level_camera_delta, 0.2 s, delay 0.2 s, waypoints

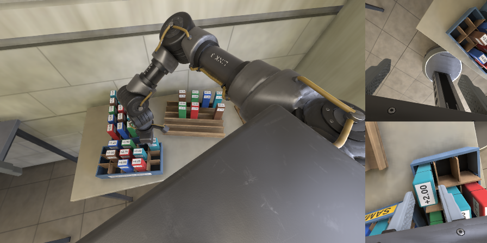R -153 630 296, 0 100 1, 6 1 -100, 39. L -487 382 55, 0 100 0, 82 0 57, 110. Base. Head -35 57. Camera 1619, 0 84 54, 100 0 0

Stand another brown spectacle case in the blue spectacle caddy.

R540440600500499500519 L501500500
